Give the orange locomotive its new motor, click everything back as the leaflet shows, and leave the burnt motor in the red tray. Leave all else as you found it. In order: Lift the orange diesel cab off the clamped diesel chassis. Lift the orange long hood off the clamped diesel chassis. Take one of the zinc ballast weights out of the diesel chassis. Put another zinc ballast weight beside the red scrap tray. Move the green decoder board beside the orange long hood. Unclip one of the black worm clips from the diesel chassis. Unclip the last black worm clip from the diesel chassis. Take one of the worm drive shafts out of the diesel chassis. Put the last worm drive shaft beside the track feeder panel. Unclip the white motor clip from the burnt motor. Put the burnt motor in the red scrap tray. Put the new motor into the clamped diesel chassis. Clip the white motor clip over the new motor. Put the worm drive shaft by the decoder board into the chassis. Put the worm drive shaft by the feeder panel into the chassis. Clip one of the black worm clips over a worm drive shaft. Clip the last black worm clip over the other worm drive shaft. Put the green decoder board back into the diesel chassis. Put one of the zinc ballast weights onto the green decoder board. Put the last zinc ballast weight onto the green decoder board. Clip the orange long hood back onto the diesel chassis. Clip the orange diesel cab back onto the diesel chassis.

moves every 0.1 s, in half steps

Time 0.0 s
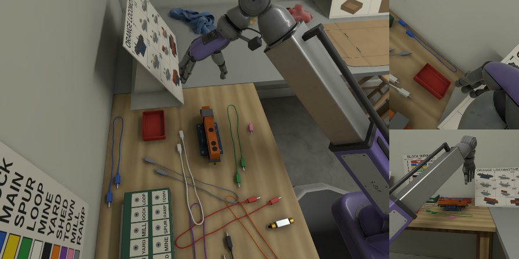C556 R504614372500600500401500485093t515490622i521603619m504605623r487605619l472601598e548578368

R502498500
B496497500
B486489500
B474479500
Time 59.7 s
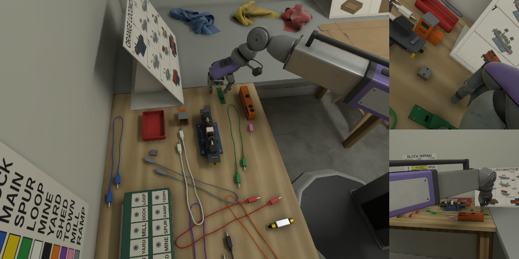C556 R519653398500600500400500495019t515521622i515574623m506536587r491531578l482532570e568604389

R497438486
R489436469500498500500i500496500
R481450441500496500500t500504499i500496499m500500499r500500499
R471466416500494500500t499500500i500499500m499500500r500500499
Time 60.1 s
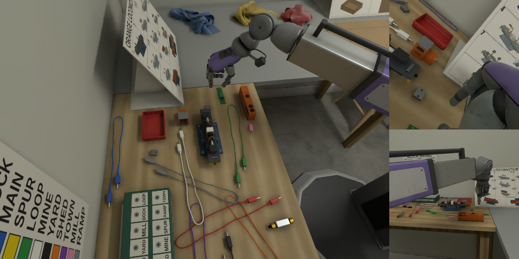C556 R517640391500600500400500493012t515526622i516569623m506536587r491531578l482532570e566593383

R468476404500494500500t500502500i500497500m500500499
R466480404500494500500t500506498i500494499m500499497r500499497l501500498
R469492412498494500500t500499500i499501500m500500501r499500500l500501501
R473508422m500500501r500500501
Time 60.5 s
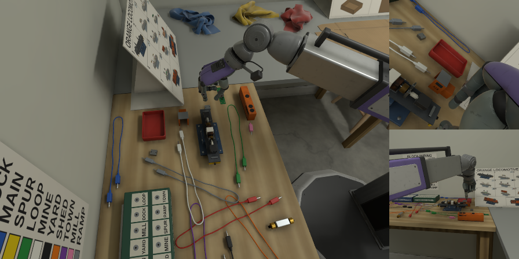C556 R510637372501600500401501489005t515530621i515565622m506536585r491531577l482532569e560590368

R484530451500498502500r500500501
R495548482500498502500
R502546498
R502532502l501500500
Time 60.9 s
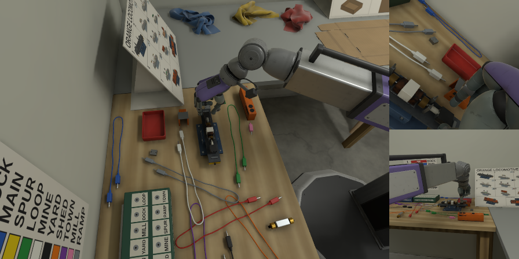C556 R508645365500600500401500488012t515526622i515569623m506536587r491531578l481533570e558598363

R502516502
hold
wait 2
Rt500503500i500497500
Rt500505500i500495499
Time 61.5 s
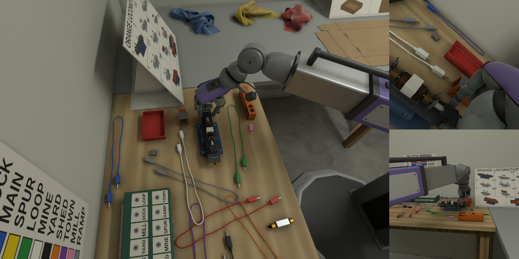C556 R508647365500600500401500488011t515526622i515569623m506536587r491531578l482532570e558599363

Ri501495499
Rt500504500
Rt500504500i500501500
Ri499503501
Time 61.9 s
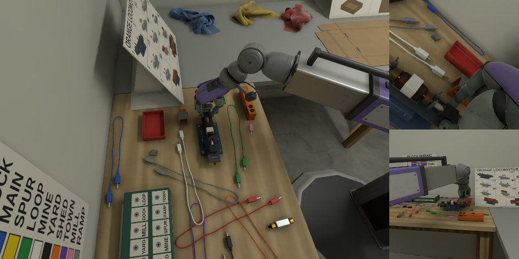C556 R508647365500600500401500488004t515531622i516564622m506536587r491531578l482532570e558599363

Rt500499500
Ri500501500
Ri501496500
hold
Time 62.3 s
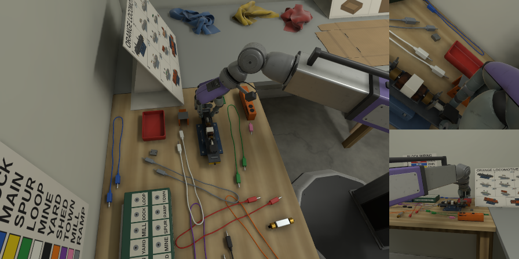C556 R508647365500600500401500488005t515531622i515566623m506536587r491531578l482532570e558599363

Ri500499500
Ri500498500
Ri500495499
hold
Rt501507498i501493499r500500499
Rt503522491i504478493m500499497r500499496l501499498
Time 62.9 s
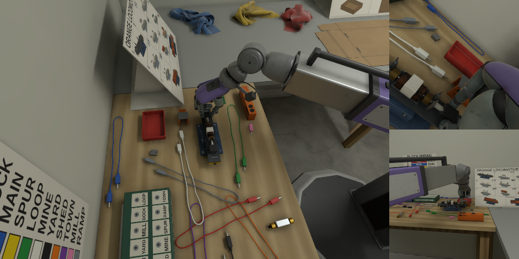C556 R508647365500600500401500488002t515532621i516562622m506536586r491531578l482532570e558599363

Rt505534482i507465484m500498496l501499496
Rt505536480i507461480m500498496r500499496l502499496
R502496498t505536480i507460479m500498496r500499496l502499496
R502496500m500498496r500499496l502500496
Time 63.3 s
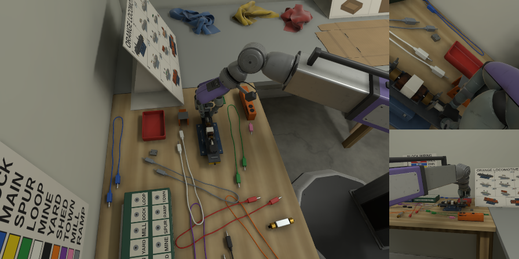C556 R508647365500600500401500488000t515534621i516560622m506534582r492530574l483531565e558599363

R502494500m500499496r500499496l501499496
R502488500m501499496r500499496l501499496
R502486500m501499496r500499496l500499496
R502488500m500499496r500499496
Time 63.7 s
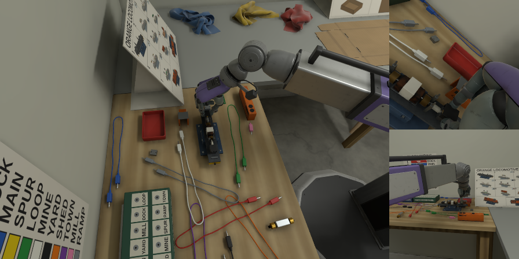C556 R508645365500600500401500488000t514534621i516560622m507532576r492529569l484530559e558598363

R502478500m500499496r500499496
R500456500m500499496r500500496l500501499
R501444510
R498448530t507536479m500500497r500500497l500501499
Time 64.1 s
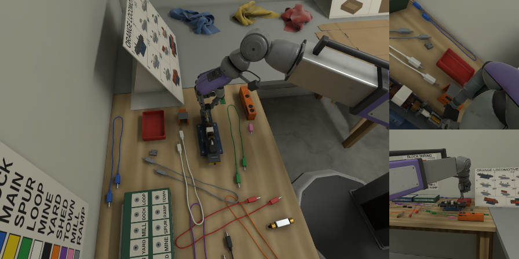C556 R508637367500600500401500488000t514534621i516560622m507531572r492528566l483531557e558592363

R497472556
R495510583m500501498r500500497
R496542595
R495560591
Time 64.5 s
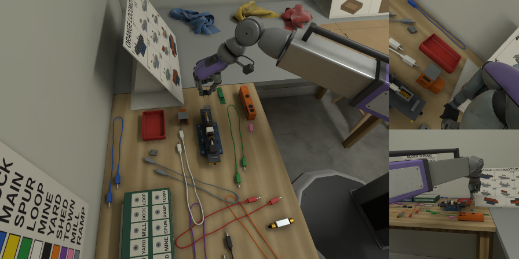C556 R507640384500600500401500488000t514534621i516560622m507532570r492528564l483531557e556592377

R497566564
R500572530
R502564506
R502544498
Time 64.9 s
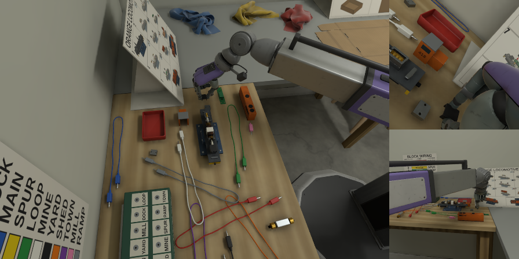C556 R506655390500600500401500488000t514534621i516560622m507532570r492528564l483531556e555604385

R502526498
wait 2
R500500500
hold
Rt504520492i504479493r500500499
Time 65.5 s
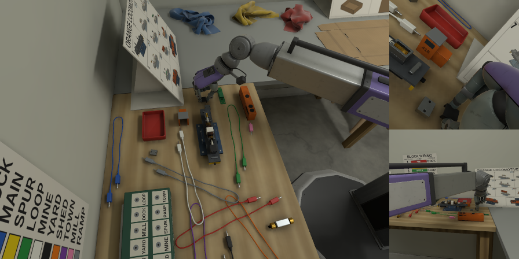C556 R506657390500600500401500488000t514534621i516560622m507532570r492528564l483531556e555607384

R502500500500498500500t499500500i500501500r500500501
Rt500499500i499501500r499500500
Rr500500499
R500500500t500498500i499499500r500500499
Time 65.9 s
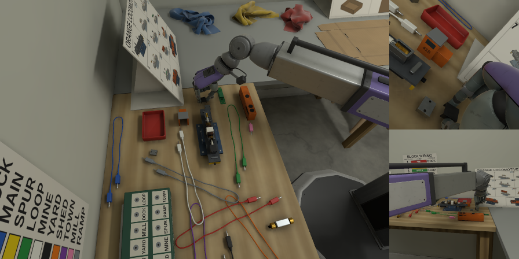C556 R506657390500600500401500487000t514534621i517564623m507532570r492528565l483531557e555607384

Rt500498500i499499500
Rt500494500i498503500m500500501r500500501
R502498500t501491501i498506500m500500503r500501506l500500502
R502486500t501490501m500502511l500500509
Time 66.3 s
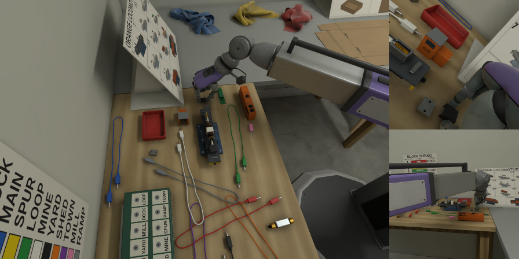C556 R506657390500600500401500487003t514531620i516565623m507532570r492528565l483531557e555607384

R502464500t502492502i500503500m500501508r499502509l499501507
R502438500t501499501m500501508r499502508l499501510
R502420498t500502500m499501506r499501503l500500505
R502426478t500503500r500501503l500501505
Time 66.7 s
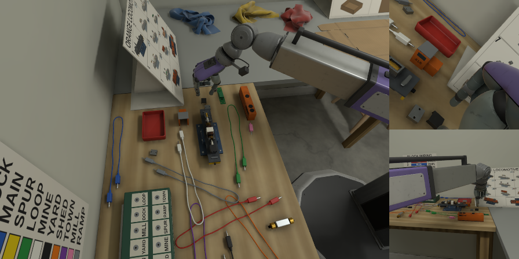C556 R506648390500600500401500487013t515523622i515569623m507533580r491530576l482531567e555598384

R505446441
R509468411t500501500m500501503
R513482397m500501502l500501502
R513488391m500501502
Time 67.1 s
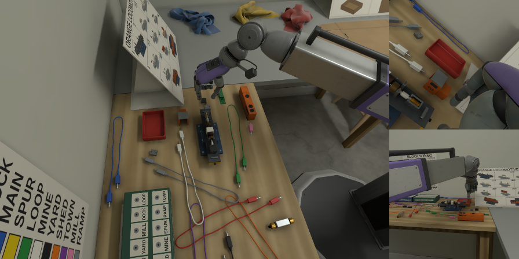C556 R507638376500600500401500487012t515525622i515569623m506535585r491531578l482532569e558591370

R513490391m500502501
R511490391m500501501
R511490391
R511494393500502500500
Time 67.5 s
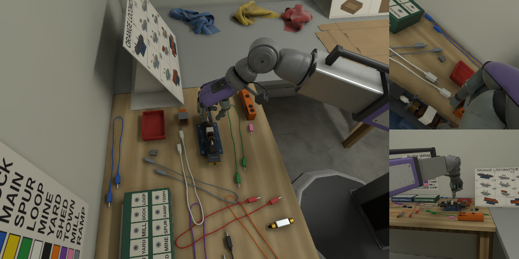C556 R510636350500600500401500487012t515526622i515570623m506536587r491531578l482533570e561590350

R511502397
R509520419498500500500
R506544457
R503552490
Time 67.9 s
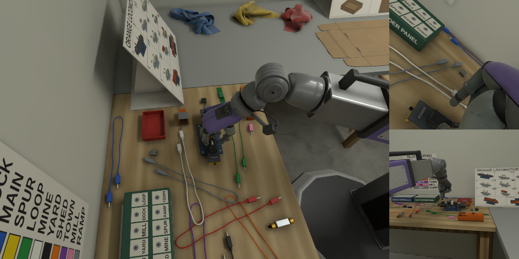C556 R512640334500600500401500488012t515526622i515569623m506536587r491531578l482533570e564594336

R500544500
R500528502
hold
hold
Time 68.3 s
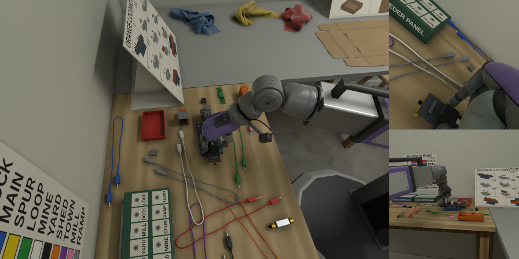C556 R512647334500600500401500488012t515526622i515569623m506536587r491531578l482533570e564599336

R502498500
hold
Rt500503500i500499500
Rt500505500i500497500
hold
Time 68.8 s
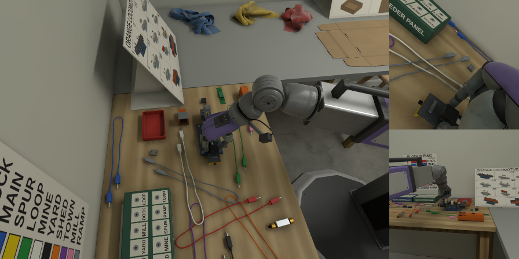C556 R512647334500600500401500488008t515529622i515568623m506536587r491531578l482533570e564599336

Rt499504500i500497500
Rt499504500i500496499
Rt500504500i501495499
Rt500504500i500497500
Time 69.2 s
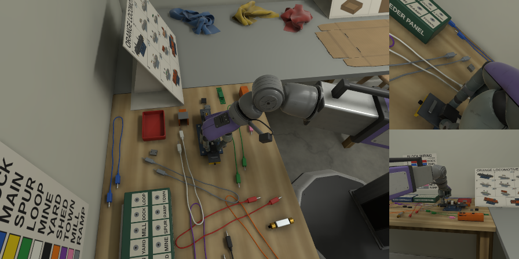C556 R512647334500600500401500488003t515532622i516564622m506536587r491531578l482533570e564599336

Rt500501500i499505501
Rt502515494i502490497m500499498r500500498l501499499
Rt504529486i505474491m500498496r500499496l501499496
Rt506537478i507463483m500498496l502499496
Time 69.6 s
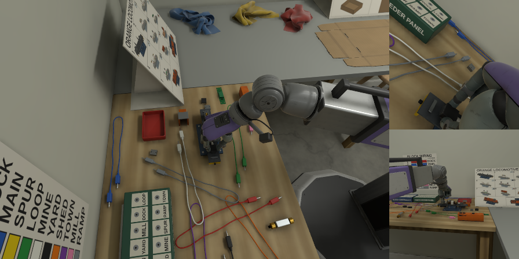C556 R512647334500600500401500488000t515535621i518562622m506535584r492531576l482532568e564599336

Ri506465484m500498496r500499496l502499496
Rm500498496r500499496l502500496
R500496500m500498496r500499496l501499496
R500494500m500499496r500499496l501499496
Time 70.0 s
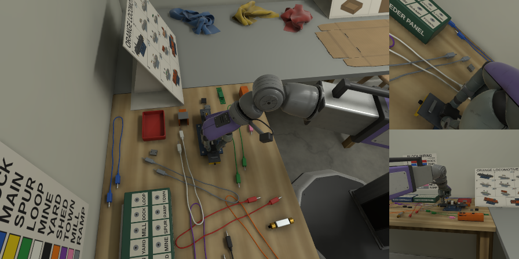C556 R512647334500600500401500488000t515536621i516562622m506533580r492530572l484531563e564599336

R500490500m500499496r500499496l500499496
R500486500m501499496r500499496
R500486500m501499496r500499496l500500498
R500478500m500499496r500499496l501501498
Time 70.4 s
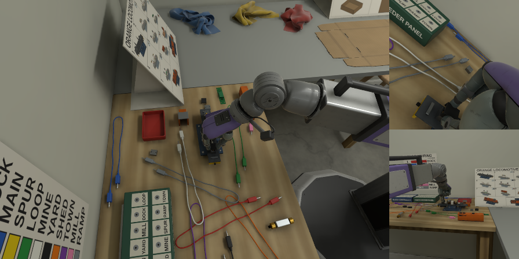C556 R512645334500600500401500488000t515537621i516563622m507532575r492528568l483530559e564598336

R500462500
R501458486500506500500t505533480i507464483m500500497r500500497l500501499
R499468460500518500500
R497486438500528500500
